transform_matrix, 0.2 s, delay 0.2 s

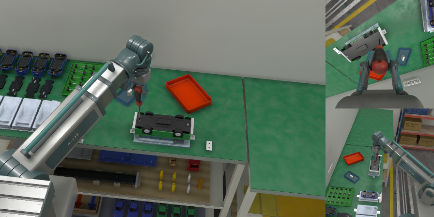R 491 -296 228, 0 0 -100, 44 90 0, 28. Base. Camera -562 -425 1337, 67 2 -74, 9 -99 5
matrix: -0.900 0.437 -0.001 0.491 0.437 0.900 -0.004 -0.296 -0.001 -0.004 -1.000 0.228; gripper: 0.028
base: 0.000 0.000 0.000

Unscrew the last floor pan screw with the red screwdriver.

matrix: -1.000 0.022 0.001 0.491 0.022 1.000 -0.004 -0.297 -0.001 -0.004 -1.000 0.226; gripper: 0.023
